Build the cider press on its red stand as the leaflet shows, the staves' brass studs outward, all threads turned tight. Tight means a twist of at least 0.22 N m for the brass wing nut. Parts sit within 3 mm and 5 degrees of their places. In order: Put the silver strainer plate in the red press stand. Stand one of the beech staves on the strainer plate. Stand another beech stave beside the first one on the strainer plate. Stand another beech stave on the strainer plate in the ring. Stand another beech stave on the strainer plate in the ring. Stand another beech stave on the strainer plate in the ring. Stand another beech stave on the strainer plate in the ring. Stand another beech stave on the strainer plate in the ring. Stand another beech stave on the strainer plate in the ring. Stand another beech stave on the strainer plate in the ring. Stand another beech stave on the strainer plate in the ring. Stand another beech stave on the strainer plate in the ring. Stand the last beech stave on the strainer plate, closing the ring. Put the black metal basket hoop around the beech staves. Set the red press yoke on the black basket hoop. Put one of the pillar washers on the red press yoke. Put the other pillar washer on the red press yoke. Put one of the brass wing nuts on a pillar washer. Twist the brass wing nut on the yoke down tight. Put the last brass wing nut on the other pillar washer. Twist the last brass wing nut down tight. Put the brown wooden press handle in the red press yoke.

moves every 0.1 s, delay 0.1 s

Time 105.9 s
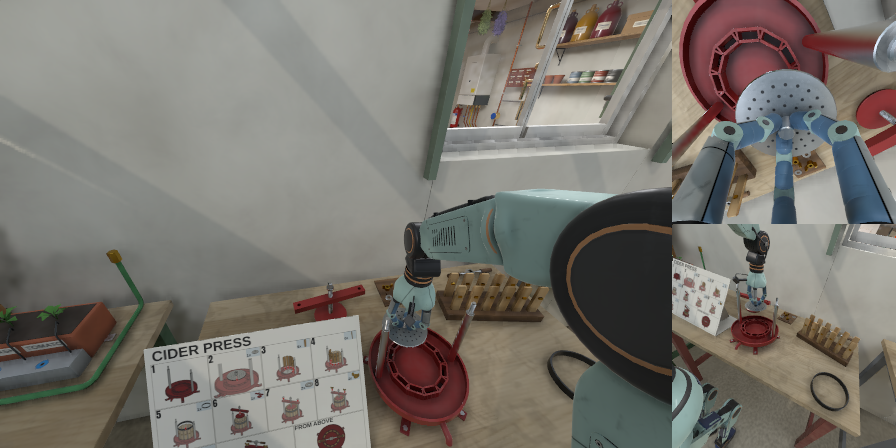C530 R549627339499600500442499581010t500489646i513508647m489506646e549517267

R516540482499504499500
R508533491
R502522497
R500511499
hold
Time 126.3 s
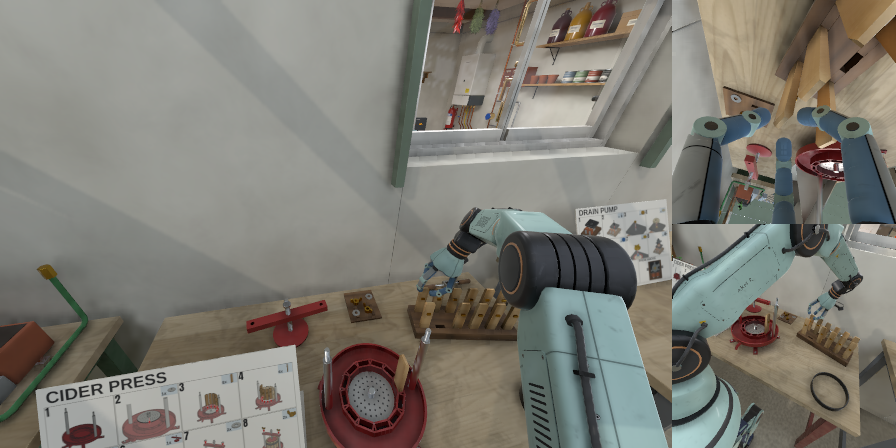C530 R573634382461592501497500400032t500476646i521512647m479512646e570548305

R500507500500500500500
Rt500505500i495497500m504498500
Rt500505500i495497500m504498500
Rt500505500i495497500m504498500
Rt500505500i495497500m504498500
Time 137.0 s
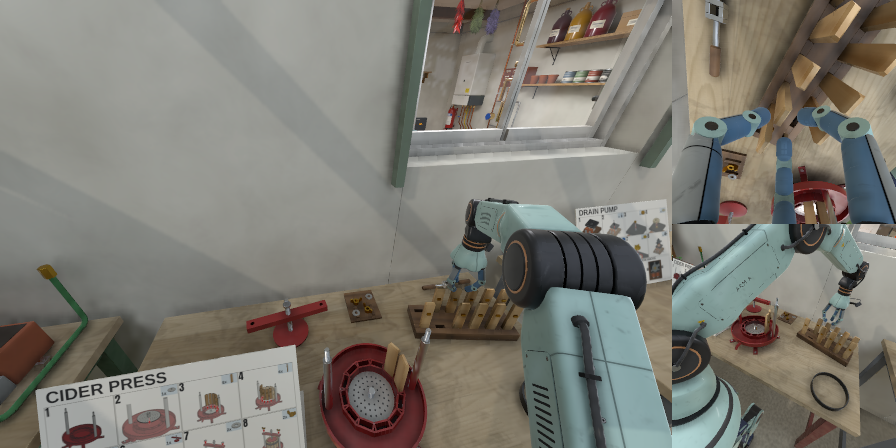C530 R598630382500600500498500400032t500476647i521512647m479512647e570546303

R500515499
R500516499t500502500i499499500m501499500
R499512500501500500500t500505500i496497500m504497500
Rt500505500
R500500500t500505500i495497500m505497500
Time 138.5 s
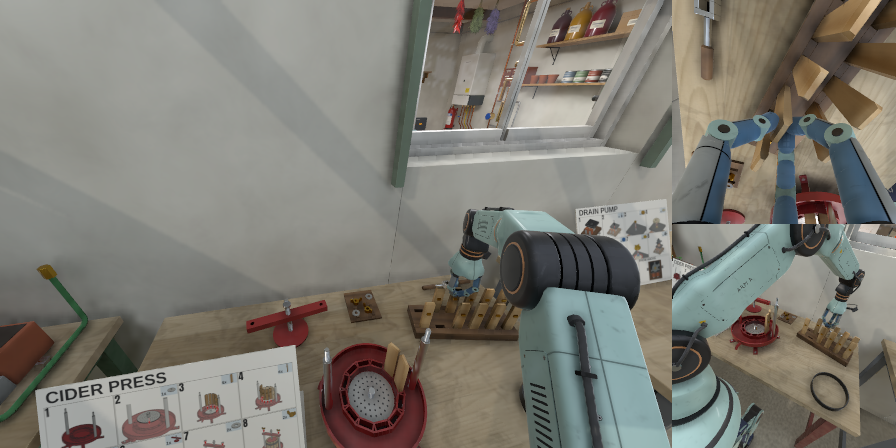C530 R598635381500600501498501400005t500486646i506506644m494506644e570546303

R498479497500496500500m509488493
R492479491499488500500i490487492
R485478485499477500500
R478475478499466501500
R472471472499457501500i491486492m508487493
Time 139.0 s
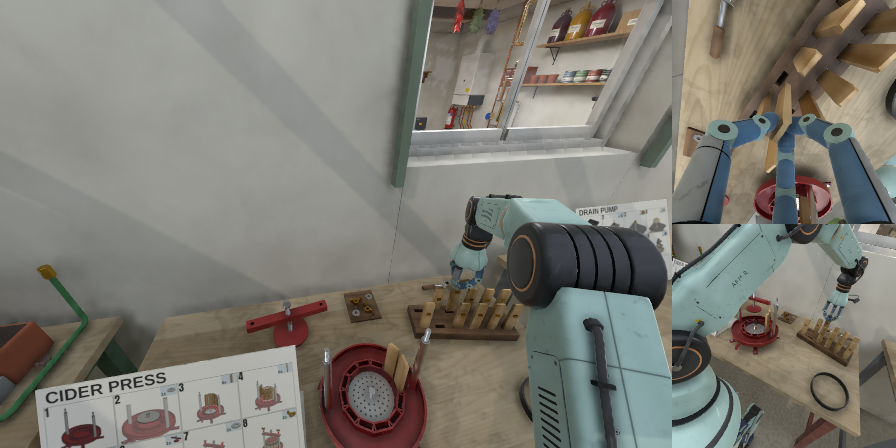C530 R593624377500600500523500403005t500486646i506506644m494506644e566537296

R468470469498452500500
R466472467498450500500
R463477466498450501500i492486492m507487493
R461483466499451501500
R456488470499450502500
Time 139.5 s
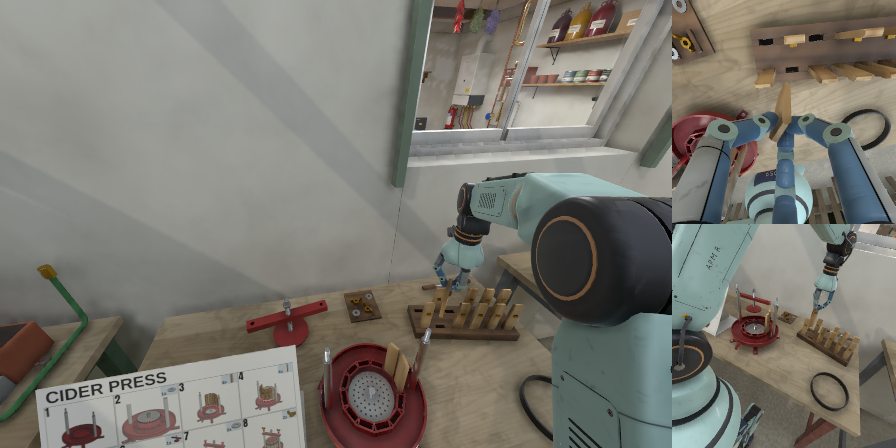C530 R575610360500600499590500457005t500485647i507505644m494505644e556522277

R451493475498449502500t500518490i493486492m506487493
R448497482498450501500
R447500489499451502500t500519490m505487494
R447506488499451502500
R448513483499451502500
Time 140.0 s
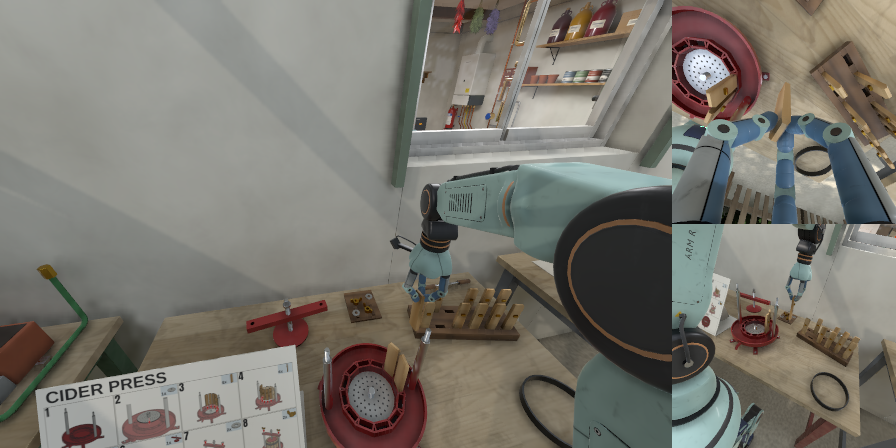C530 R549608349499600497588502547005t500485647i507505644m494505644e549517268

R454518476499455503500i494486492m504487494
R464522471499461503500
R476521474499472502500t500519489i495485493m503487495
R484516481500481501500
R492509490500491501500
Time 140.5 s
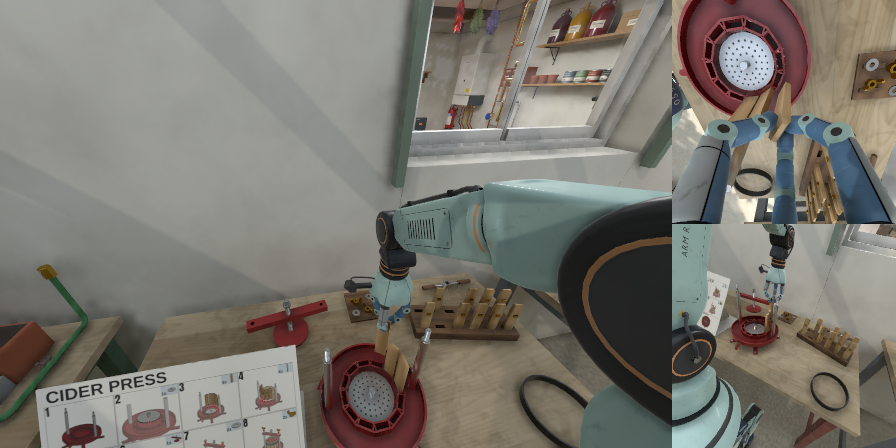C530 R529618336499600495537505593005t500485647i507505644m494505644e546516263

R497504495500497501500
hold
hold
hold
R501501501
R502503501499501500500
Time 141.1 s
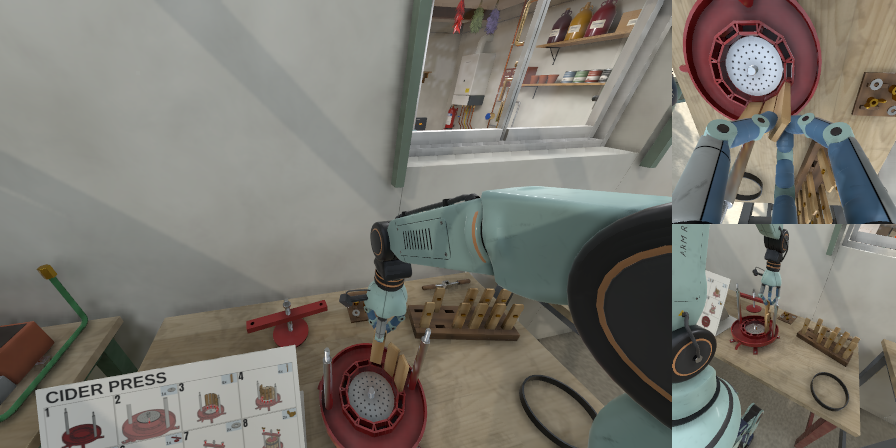C530 R528619334499600495532505595005t500484646i507504644m494505644e546515263

R503505501499502499500
R502506500t500521489i495486494m502487495
R501506500
R500505500
R500505500
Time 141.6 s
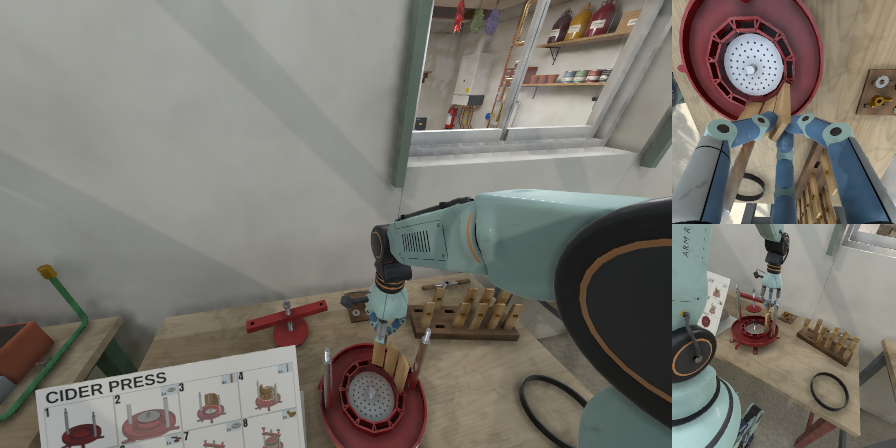C530 R529622334500600494534505594005t500484647i507505645m494505644e546516265

R500505500
R500507500
R500500500
hold
hold
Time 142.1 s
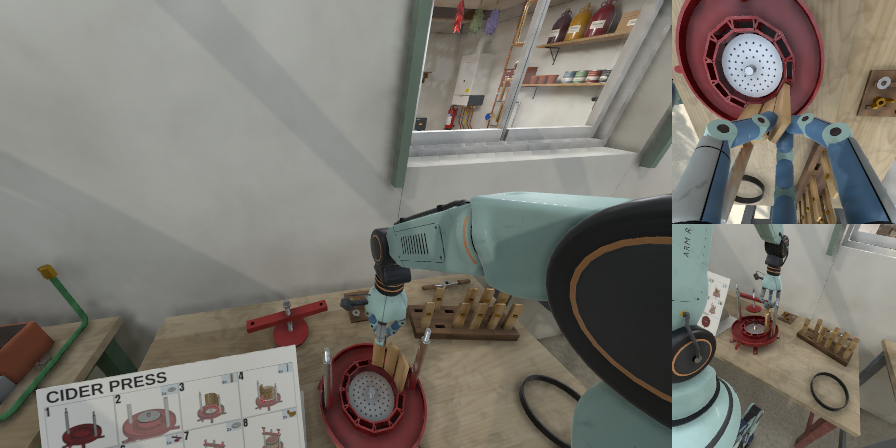C530 R529623334499600495534505594005t500484647i507504645m493505644e546516265

hold
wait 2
R500499500
R501499500501500502500
hold
R501502500
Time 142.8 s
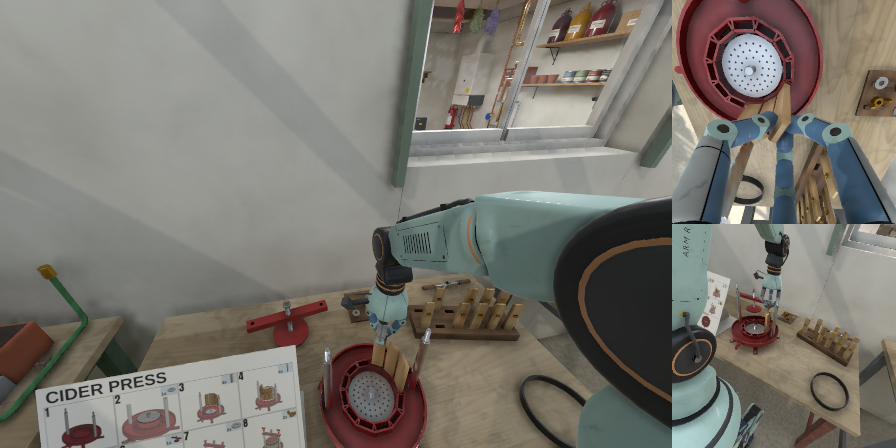C530 R529623334498600495534505594005t500484647i507504645m493505644e546516264

R500505500
R500506500
R500506500
R500506500
R500506500
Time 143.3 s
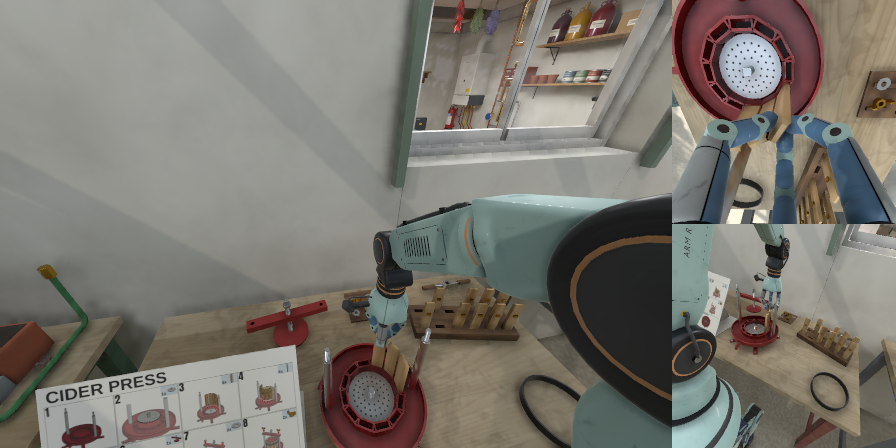C530 R529626334498600495534505594005t500484647i507504645m493505644e546517266

R500506499
R499506499
R499505500
R500505500
R500505500
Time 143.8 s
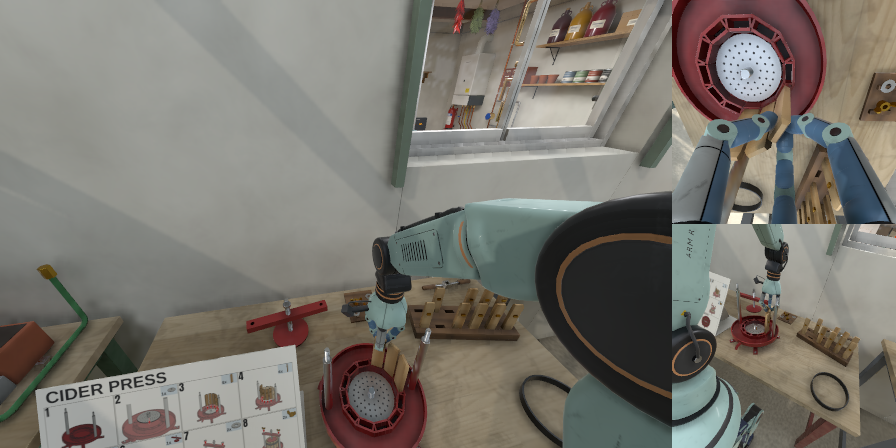C530 R529629334498600495534505594005t500484647i507504645m493505644e546517267

hold
R500500500
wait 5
Rt500517491i495491495m504492497
Rt500507497i499496498m501496499
Rt500499500i501500500m499500500
Rt500497500i503501500m497501500
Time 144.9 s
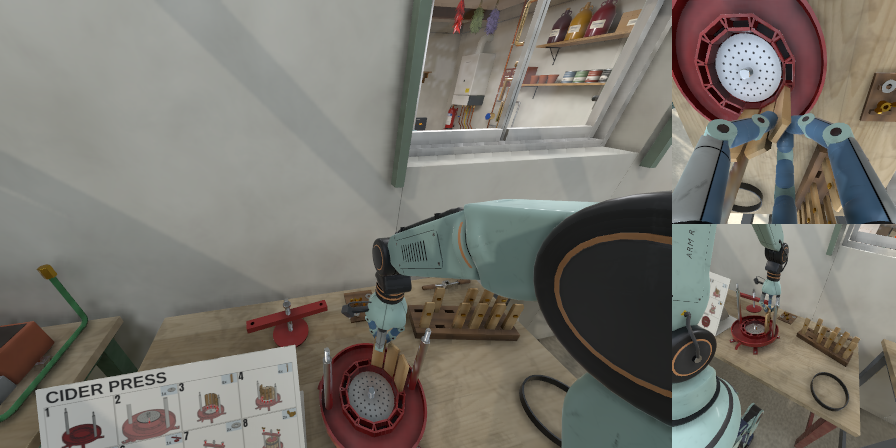C530 R529629334498600495534505594007t500483647i507505645m493505644e546517267

Rt500496500i504502500m495502500
Rt500493499i511506501m489505501
Rt500493500i511505502m489505502
Rt500498500
R500499500
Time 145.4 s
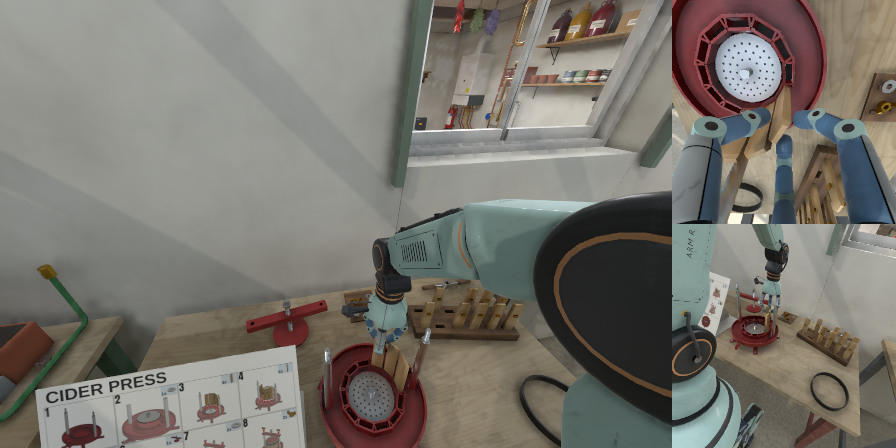C530 R529629334498600495534505594029t500475647i518511646m482511646e546517267

R500493500
R501486500i501501500m498501501
R505483500500504500500i501501500
R510483502500510500500t500499500
R519482504500521499500
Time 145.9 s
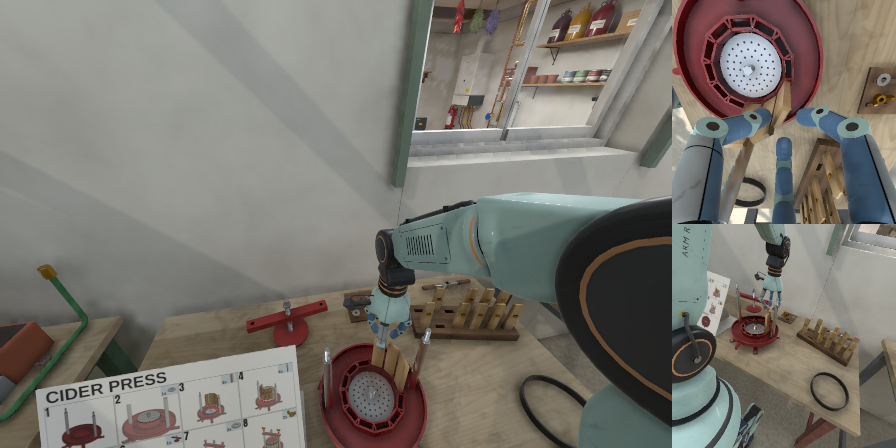C530 R531622334497600496540505592031t500476647i520512646m479512647e547516264

R530480507500531498500
R538482510500538498500
R545487514499544498500
R548495518499547498500
R548502520500547498500
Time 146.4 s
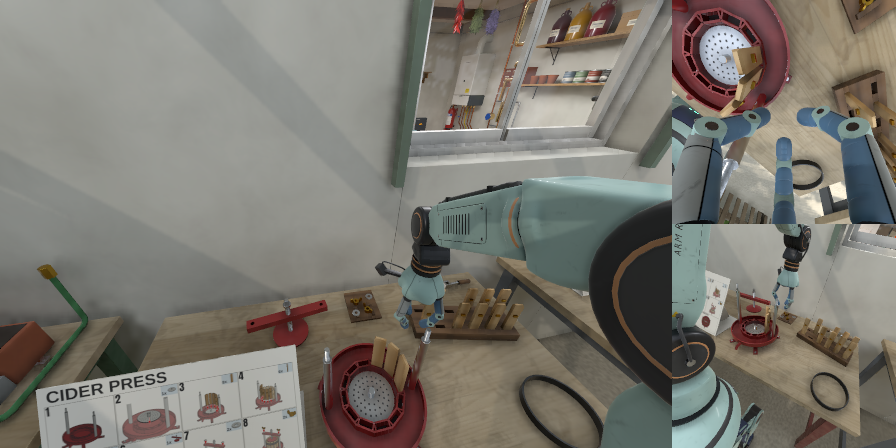C530 R552614341498600496591504542032t500476647i520512646m479512647e550516264

R549506521500547497500
R548508522500547497500
R547508522501547498500
R546506521501547498500
R546506520501547498500
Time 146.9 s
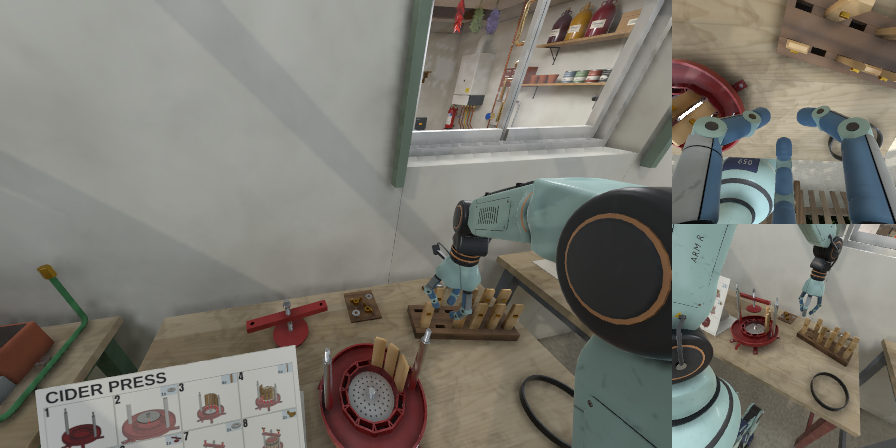C530 R577617352498600498590500456032t500476647i520512646m479512647e557521276

R546508520501547498500
R546512520501546498500
R547517520501546498500
R544520518501542499500
R538520516501535499500
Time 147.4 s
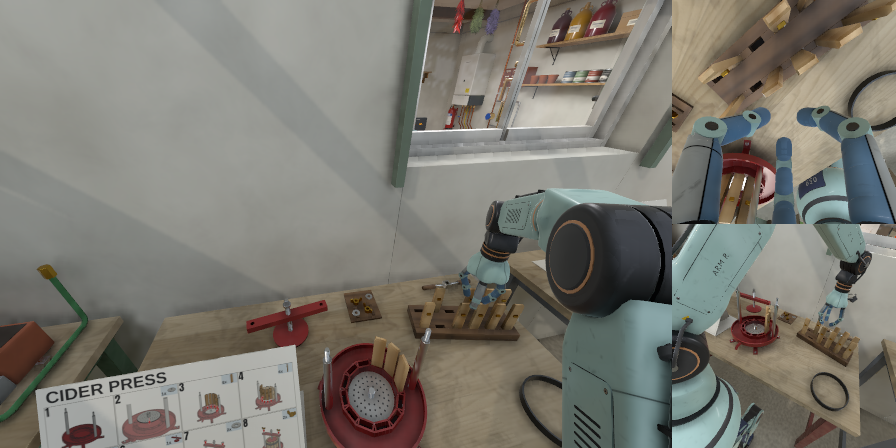C530 R602624362499600499526499403032t500476647i520512646m479512647e569531289

R528518512501526499500
R518514508501517499500
R508507504501508499500
hold
R500500500
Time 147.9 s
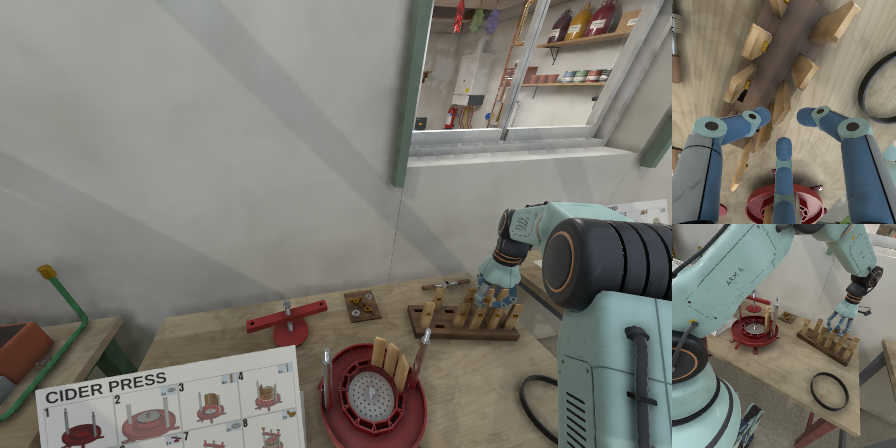C530 R611630366500600500498500400032t500476647i520512646m479512647e574537294

R500500500500500500500
hold
R500501500
R500507500
R499513499
R499516499
R499515500t500505500i496498500m505497500
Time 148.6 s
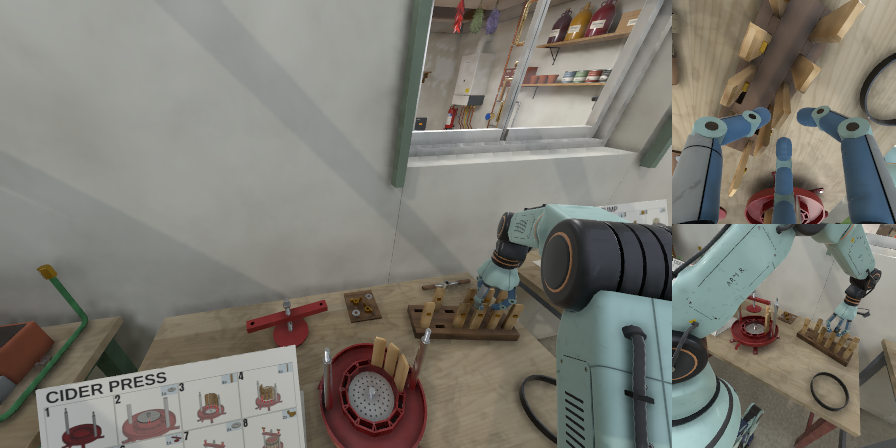C530 R611633366500600500498500400032t500476647i520512646m479512647e574538295

R500511500
Rt500505500i496498500m505497500
R500500500t500505500i496497500m505497500
Rt500505500i496497500m505497500
Rt500505500i496497500m505497500
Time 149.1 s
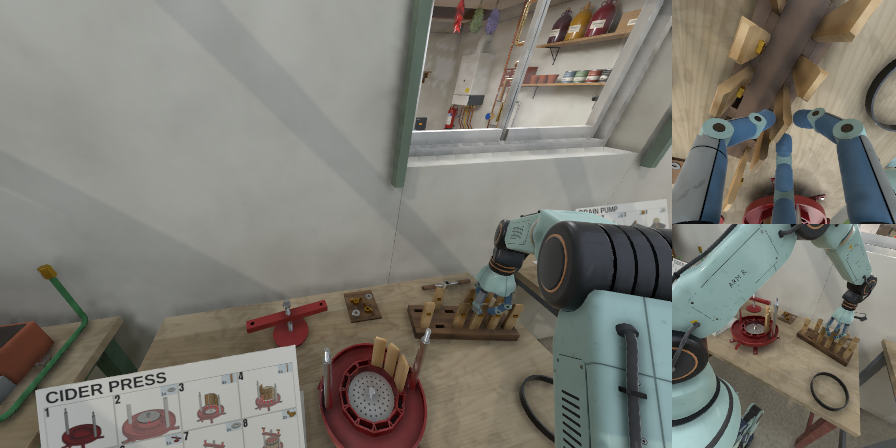C530 R610637366500600500498500400018t500483647i515509647m486508647e574539296

Rt500501500i495497500m506497499
Ri495497500m501499499
Ri495497499
Ri494496499
Rt500504498i497497498m503497498
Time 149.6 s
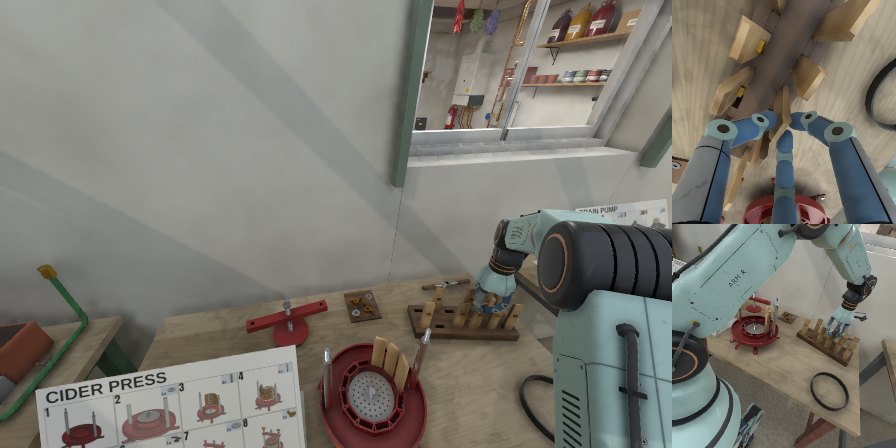C530 R610637366500600500498500400012t500483648i510507647m489507647e574539296

Rt500511495i491493494m511493494
Rt500517492i485490489m518489489
Rt500519490i483488487m517488488
R500499500t500517491i483488487m515489489
R500493500
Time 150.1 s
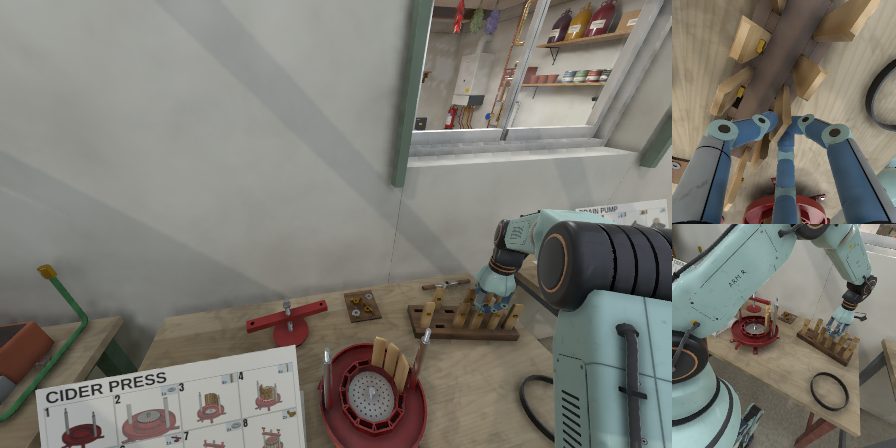C530 R610637366500600500498500400005t500485647i506506645m494506644e574539296

R500485500
R499481499
R497479497500497500500
R492477491500489500500
R486474483499481500500
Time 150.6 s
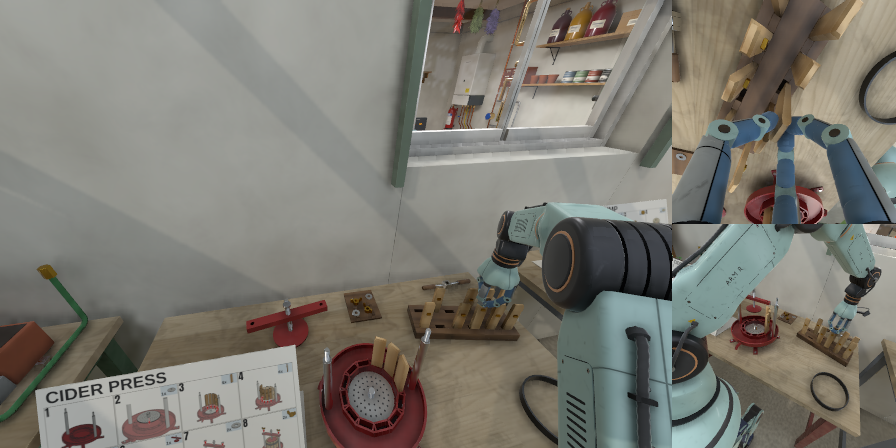C530 R609628365500600500502500400004t500485647i506506645m494506644e572534291

R477469477499471500500
R469465475499461500500
R462466479499456500500
R457470484498453500500
R454480493498453500500
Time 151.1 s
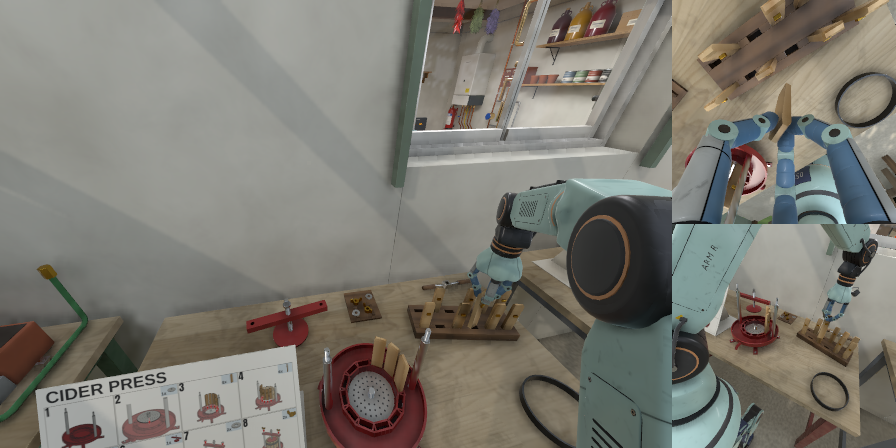C530 R594611354501600500562499422004t500485647i506506645m494506644e561522277

R450487499498452501500
R446493503498452501500
R444497503499453501500
R442500500499452501500
R441501497498452502500
